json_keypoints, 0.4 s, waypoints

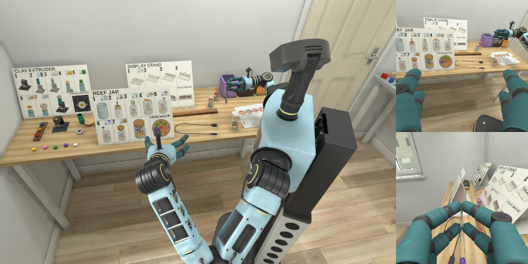R 335 -481 1092, 88 46 -10, 46 -89 -6, 0, tips 18 -7 130, 19 6 130, -19 8 131, -19 -8 130. L 411 175 1218, 26 -89 -38, -94 -32 10, 112, tips 19 66 131, 19 -66 131, -19 -66 131, -19 66 131. Base. Camera 149 661 1771, 22 -70 -68, -95 -32 3
{"right": {"points": [229.2, -536.3, 1104.2, 330.2, -471.7, 1092.7, 339.4, -489.4, 1091.5], "thumb": [18.4, -7.3, 130.3], "index": [18.6, 6.2, 130.5], "middle": [-18.6, 7.8, 130.7], "ring": [-18.6, -8.3, 130.3]}, "left": {"points": [379.0, 281.7, 1263.6, 348.5, 154.2, 1224.2, 472.6, 196.5, 1211.5], "thumb": [18.6, 66.1, 131.0], "index": [18.6, -66.1, 131.0], "middle": [-18.6, -66.1, 131.0], "ring": [-18.6, 66.2, 131.0]}, "base": [0.0, 0.0, 0.000]}

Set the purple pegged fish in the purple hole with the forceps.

{"right": {"points": [134.9, -475.7, 1085.3, 238.3, -414.9, 1075.3, 246.8, -432.9, 1073.6], "thumb": [18.4, 0.2, 126.7], "index": [18.6, -5.3, 125.0], "middle": [-18.6, -3.2, 125.7], "ring": [-18.6, 3.7, 124.3]}, "left": {"points": [378.6, 282.6, 1263.6, 348.2, 155.1, 1224.2, 472.3, 197.4, 1211.5]}, "base": [-0.1, -0.1, 0.000]}
